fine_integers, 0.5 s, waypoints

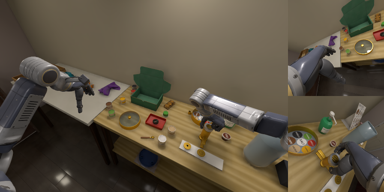R 556 -306 841, 0 1 -100, 0 -100 -1, 57, tips 15 11 124, 24 82 125, 7 82 125, -10 41 62, -22 40 57. L 517 307 1016, 0 0 -100, -100 0 0, 96, tips 15 12 123, 21 -106 124, 4 -106 125, -13 -107 122, -28 -104 102. Base. Camera 120 8 1387, 77 7 -63, 9 -100 0
55581,-30636,84098,-31271,-56,41,5683,1498,1052,12413,2406,8231,12510,651,8239,12481,-1034,4101,6180,-2202,4000,5698,51693,30744,101627,22190,-22187,-7,9600,1508,1202,12308,2108,-10567,12423,399,-10620,12530,-1252,-10690,12154,-2812,-10438,10222,0,0,0

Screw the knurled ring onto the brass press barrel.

55572,-30532,84216,-26625,-16515,36,5711,1508,1002,12428,2402,8282,12508,648,8329,12480,-1032,4097,6496,-2156,3968,5815,51699,30714,101604,22200,-22198,-6,9600,1508,1202,12308,2108,-10567,12423,400,-10620,12530,-1252,-10689,12154,-2812,-10437,10222,1,10,2
